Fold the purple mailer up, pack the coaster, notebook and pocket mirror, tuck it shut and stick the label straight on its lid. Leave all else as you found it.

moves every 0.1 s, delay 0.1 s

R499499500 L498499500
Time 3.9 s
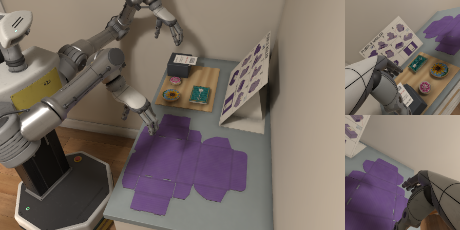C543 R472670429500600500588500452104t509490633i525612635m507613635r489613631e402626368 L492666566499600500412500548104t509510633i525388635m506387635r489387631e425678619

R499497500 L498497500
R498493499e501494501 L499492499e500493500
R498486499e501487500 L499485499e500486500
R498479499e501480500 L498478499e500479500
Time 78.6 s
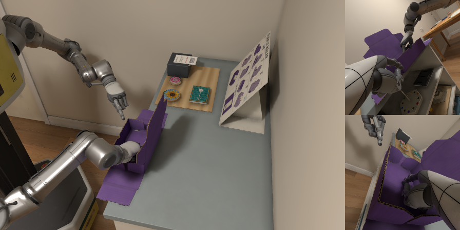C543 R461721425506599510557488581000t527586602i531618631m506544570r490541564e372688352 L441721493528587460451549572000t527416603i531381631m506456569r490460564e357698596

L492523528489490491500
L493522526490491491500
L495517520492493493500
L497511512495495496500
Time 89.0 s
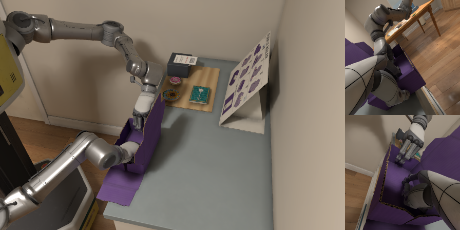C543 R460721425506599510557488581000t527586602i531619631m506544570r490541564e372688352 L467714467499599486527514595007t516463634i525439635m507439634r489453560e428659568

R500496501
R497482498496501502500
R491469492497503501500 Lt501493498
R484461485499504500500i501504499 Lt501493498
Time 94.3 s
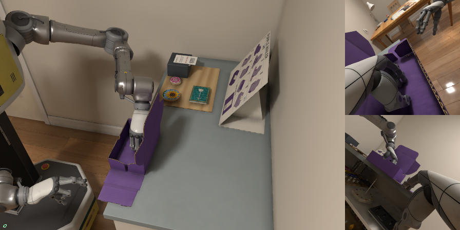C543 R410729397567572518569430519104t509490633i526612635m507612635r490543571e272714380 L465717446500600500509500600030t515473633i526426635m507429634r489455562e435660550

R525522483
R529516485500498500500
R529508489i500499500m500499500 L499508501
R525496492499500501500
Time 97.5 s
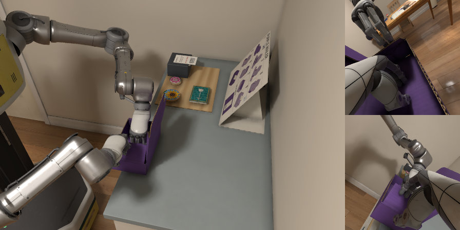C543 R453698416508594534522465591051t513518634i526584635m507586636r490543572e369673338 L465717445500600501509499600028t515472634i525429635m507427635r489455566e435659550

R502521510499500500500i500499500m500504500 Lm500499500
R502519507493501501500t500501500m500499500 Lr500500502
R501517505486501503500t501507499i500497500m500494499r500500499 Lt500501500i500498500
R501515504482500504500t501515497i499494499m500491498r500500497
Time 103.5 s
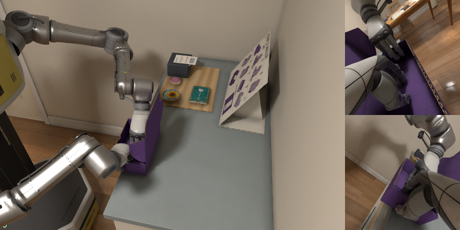C543 R454714416506599513523486596009t517539634i526563635m507564633r489547560e373674341 L465717445500600500509500600027t515470633i525426635m507427635r489456566e435660550

Rt500507498
Rt500507498r500499501 Lr500500501
Rt500506498
Rt500506498
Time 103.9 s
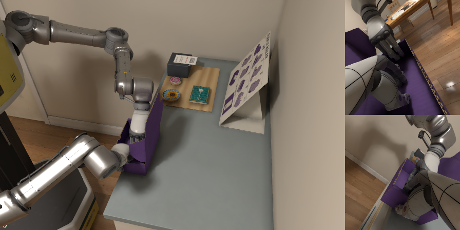C543 R454714416506599513523486596009t517539634i525562635m507565634r489547560e373674341 L465717445500600500509500600027t515470633i525426635m507427635r489456566e435660550

R500500500500500500500t500506498 L500500500500500500500
hold
Rt500506499r500499501
Rt500505499
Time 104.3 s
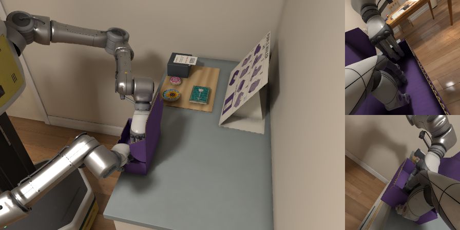C543 R454714415507599512522486597008t517539633i525562635m507565634r489546561e373674341 L466717445500600500509500600026t515470633i525427634m507427635r489456566e435659550

hold
R498504501501500502500t500506498i500498499 L498502502t499501501i500499501
R497509501501501504500t500505498 L496506503t499502501r500500501
R496512501501501504500 L495509504m500499501
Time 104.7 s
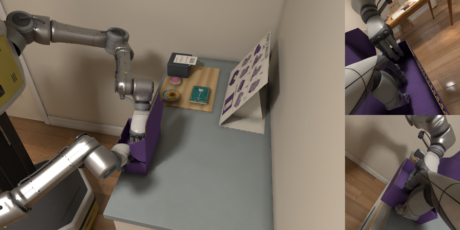C543 R454713415506599513523486596008t517539634i525562635m507565634r489546561e373674341 L465717445500600500509500600026t515469634i525427635m507427635r489456566e435659550

R496513501t500506499 Lr500501502
Rt500507499i500499500 L498509502500500501500t499503500
Rt500507498 Lr500500502
Rt500507498
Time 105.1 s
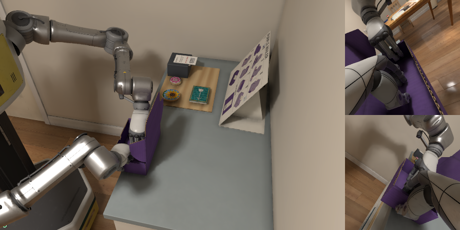C543 R454714416506599514523485596008t517539634i525562635m507565634r489547561e373674341 L465717446501600499509501600026t515469633i525427635m507427635r489457569e435660551

R496512501500500504500t501511497i500497499m500498500 L498507502t499503501
R497510501498499504500t502517494i499494498m499494499 L498503502m500499500
R497507501497499504500t502519493i499493497m499494498 L497493504501498501500t499504501i501498500
R498505502496499504500t502520493m500495498r500500501 L496477507501495500500t499506501i501496500m500496500r500501501
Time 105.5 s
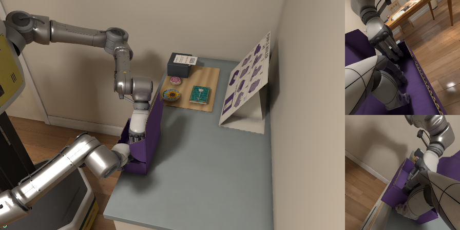C543 R454714415505599512523488597006t517540634i525561635m506562634r489546560e373674341 L464717446500600499509501600027t515470634i525427635m507426635r489456570e435660551

R498502502496499504500t502519493i499492498m500495498r500500501 L495462512500492500500i500497500m500497500r500501502
R499500502496499504500t502519493 L492457517499490500500t499506500i500495500m500494500
R499499502497499503500t502518493i498491497r501500500 L489461525498488500500t499508500i500492500m500492500
Rt502518493 L485469534497485500500t498510500i500490500m500490500
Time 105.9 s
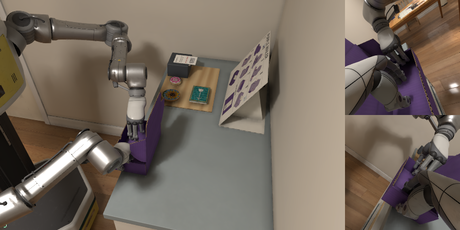C543 R454713416502600506522493597005t517541634i526562635m507562634r489546561e376672342 L462703451500600499497501600039t514477634i525421635m507421635r489457571e434654558

Rt502518493 L483477542497484500500t498511500i500489500m500490500
Rt502518493r499500500 L482482545497484500500t498510500i500490500m500491500
Rt502518493 L483485543497485500500m500494500
Rt502518493 L485488537497487500500
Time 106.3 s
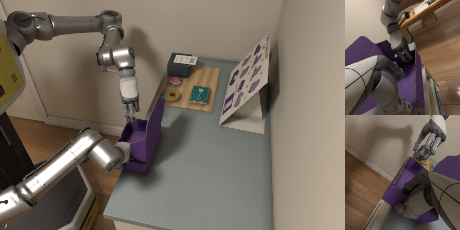C543 R454713416501600506522494597005t517541634i525562635m507562634r489546560e377671343 L456693468502600495474506597065t512490634i526408635m507408635r489457571e425650577

Rt502518493 L488490529498489500500
Rt502518493 L492494520499493500500
Rt502518493 L495496511499496500500
Rt502518493 L498499504
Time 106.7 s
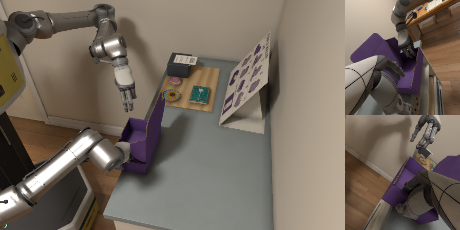C543 R454713416501600506522494597005t517541634i525562635m507562634r488546560e377671343 L452690478504600492462509592069t512492634i526406635m507407635r489457571e416648590

Rt502518493
Rt502518493
Rt502518493
Rt502518493
Rt502518493
R498500500t502518493 L498499501
Rt502518493
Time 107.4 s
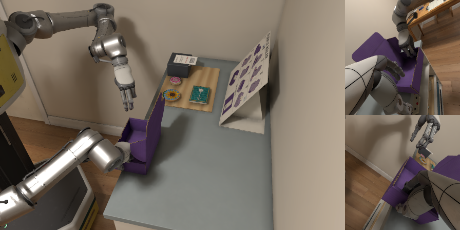C543 R454713416501600506521494597005t517541634i525562635m507562634r488547560e377671343 L451690479503600492461509592069t512492634i526406635m507407635r489457571e415648591

R498500500t502518493
Rt502518493
Rt502518493
Rt502518493
Rt502518493 B505503500
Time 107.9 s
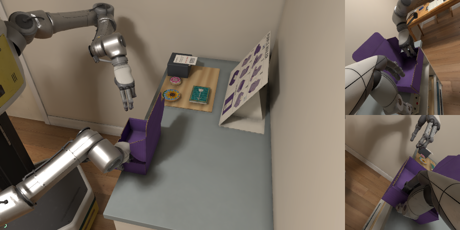C543 R454713416501600506522494597005t517541634i525562635m507562634r488547560e376671342 L451690479503600492461509592069t512492634i526406635m507407635r489457571e414647591

Rt502518493 B515509500
Rt502518493 B528516500
Rt502518493 B538521499
R503501501499500501500t502518493 B546526499
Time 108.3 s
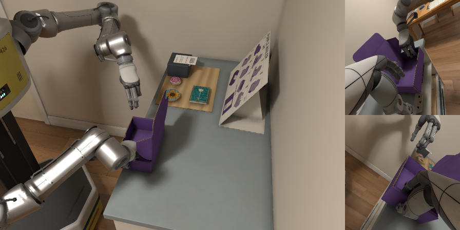C543 R461713418501600506521494598005t517541634i525562635m507562634r488547560e383671345 L459689481504600492461509592069t512492634i526406635m507407635r489457571e421647593

Rt502518493 B550528499
R498500500t502518493 B551529500
Rt502518493 B548527500
Rt502518493 B542524500
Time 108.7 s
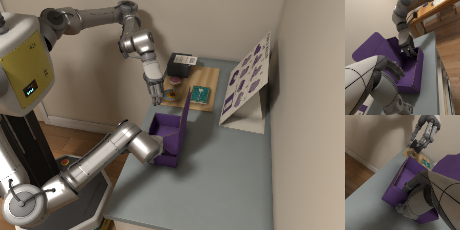C543 R484713425501600505522495597005t517541634i525562635m507562634r488547560e404671351 L482690488503600492461509592069t512492634i526406635m507407635r489457571e442647599

Rt502518493 B533519499
Rt502518493 B522513499
Rt502518493 B510506500
Rt502518493
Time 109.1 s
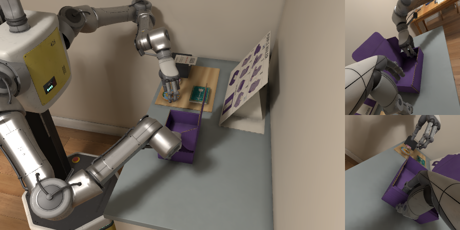C543 R497713429501600505522495597005t517541634i525562635m507562634r488547560e419671355 L495690492503600491461509592069t512492634i526406635m507407635r489457571e458647604

Rt502518493
Rt502518493
Rt502518493
Rt502518493 L501501500
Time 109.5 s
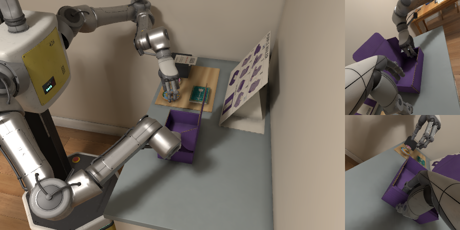C543 R497713429501600505522495597005t517541634i525562635m507562634r488547560e420671356 L495689492504600492461509592069t512492634i526406635m507407635r489457571e458647604

Rt502518493
Rt502518493
Rt502518493
Rt502518493
Rt502518493
R499499500500500500500t501515495i499492497m500496499 L502499502500499500500t499504500i500497500m500496500
R499498501499500500500t501514495i499493497m500497499 L506500507501498500500t499507499i500493500m500493500
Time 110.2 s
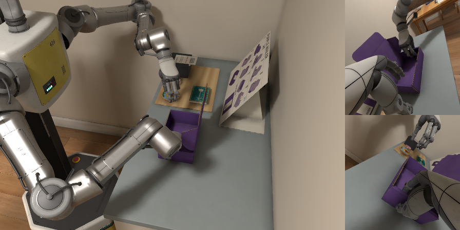C543 R497713429501600505522495597005t517541634i525562635m507562634r488547560e420671356 L495690492503600492461509592069t512492634i526406635m507407635r489457571e458647604

R499497501t501507498i499496499m500498500 L515501516502496501500t498510499i500490500m500490500
R500496502498500501500t500501500i499500500m500500499 L525503526503493501500t498510500i500490500m500489500
R500496501498500501500t500500499m500500499 L532503533503490502500t498509500i500491500m500491500
R500496502498500500500t500500499i500501500m500501500 L534504534503489502500
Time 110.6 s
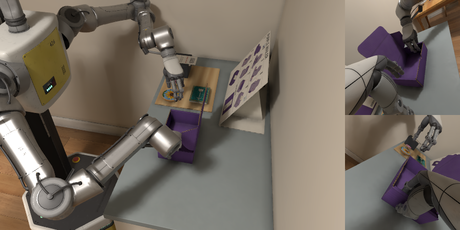C543 R497713429500600504522496598007t517540634i525562635m507563634r488547560e421670356 L501691498503600494456507590090t510502634i526395635m507396635r489457571e457645606

R499496501498500500500t500502499i500499500m500499500 L531504530503487501500
R499496501498500500500t500501500i501500500m499500500 L527504524503485500500
R497490501t500497500i500504500m500504500 L522503519502482500500
R494480501499500500500t498491500i500509500m500510501r500498504 L518503515501481500500
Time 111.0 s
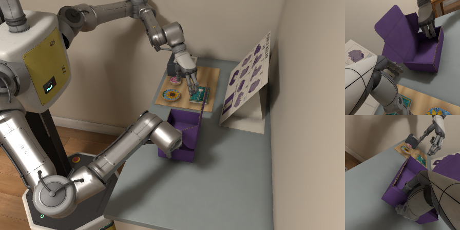C543 R497712429500600501522499598008t517539634i525563635m507563634r488547560e422669356 L514693511501600498441502580101t509507634i526390635m507391635r489457571e454643609

R491472500499501500500t499495500i500504500m500504501 L516502512500480499500
R489471499500503500500t499495500i500504500m500505501r500499506 L515502511500480499500
R488475494501507500500t499494500i500505500m500506500r501499506 L516503510500480499500
R488480487501512500500m500506500r501499505 L516503510501481499500
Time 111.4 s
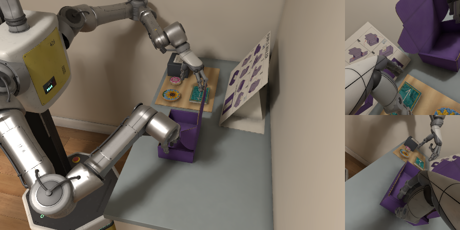C543 R494702430500600499524500597021t516533634i525569635m506570635r488545565e422665354 L522694517501600499421502561101t509507634i526390635m507391635r489457571e454646609

R488486481501516501500m500503500r500499504 L516503510501481500500
R489489480501518501500m500499500r500500502 L515503511500480500500
R492491481503519502500 L514503510500482499500
R496492483505518503500 L512503508501485499500
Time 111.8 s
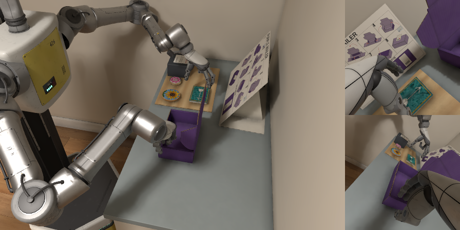C543 R490696423500600501543500590032t515527634i525574635m506575635r489543571e414662347 L529696521501600499407501537101t509507634i526390635m507391635r489457571e455650606

R500494485508516504500 L508501505501490499500
R504495487510515505500m500500501 L503500502
R506496489512515505500
R507496491512515505500 L498499500500500500500
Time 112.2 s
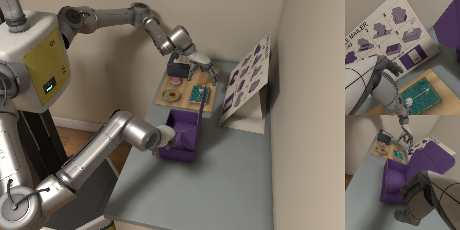C543 R490693418495599511564494577032t515527634i525574635m506574635r489544571e407663343 L533697524502600500403502523101t509507634i526390635m507391635r489457571e457652604

R507497491513515505500
R508496490513515505500 L499499500
R507497490513514505500
R507497490513514505500
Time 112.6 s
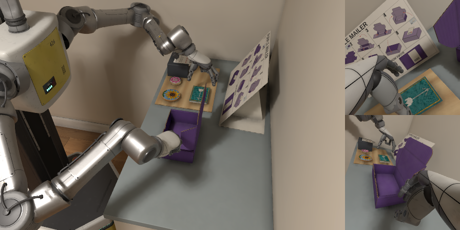C543 R493692414493595531579487560032t515527634i525574635m506574636r489544571e402666342 L533697524502600500403502523101t509507634i526390635m507391635r489457571e457652604

R507497491513514506500
R507497491513515506500
R507497491512515505500
R507497491512514505500
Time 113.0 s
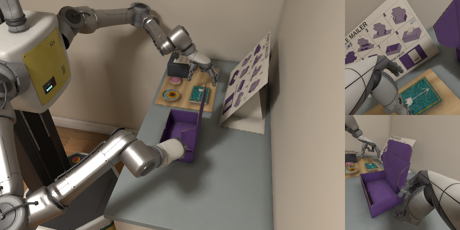C543 R497690411493587549590485540032t515527634i525574635m506574636r489544571e398669342 L533697524502600500403502523101t509507634i526390635m507391635r489457571e457652604

R506497491513514505500
R506497491513515505500
R506497491513515505500
R507497491513515505500
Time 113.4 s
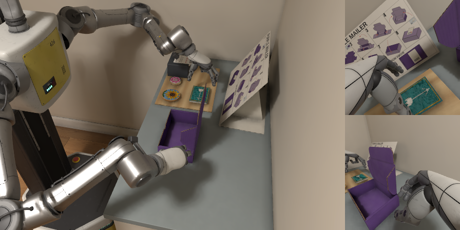C543 R500689408498576565598487518032t515527634i525574635m506574636r489544571e394673342 L533697524501600500403502523101t509507634i526390635m507391635r489457571e457652604

R506498492512514505500
R505498493511513505500
R503498495509509503500
R501499498
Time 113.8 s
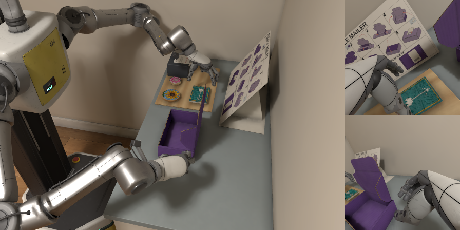C543 R503687405507564576600493496032t515527634i525574635m506574636r489544571e391677342 L533697524501600500403502523101t509507634i526390635m507391635r489457571e457652604

R500499500501501500500
hold
hold
Rt500499501i500502501m500501500
